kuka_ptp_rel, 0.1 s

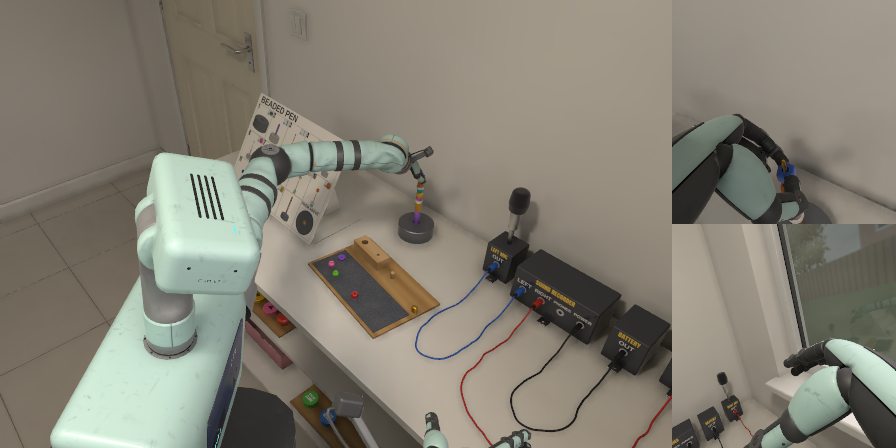R joints 0 130 36 137 -144 32 -29, 434 -111 438, 36 82 -44, 93 -30 21, 81, tips 13 -10 103, 18 89 104, 3 90 105. L joints -11 92 13 74 69 -63 127, 418 780 183, 56 11 -82, 19 -98 0, 6, tips 15 -25 91, 15 -49 92, 6 -38 54. Torso joints 223. Base. Camera 318 -456 981, -8 78 -62, 99 10 0

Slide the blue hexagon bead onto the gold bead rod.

L: PTP_REL {A1 0.14, A2 -0.07, A3 -0.15, A4 -0.21, A5 -0.04, A6 0.18, A7 -0.20}
L: GRIP(0.0)
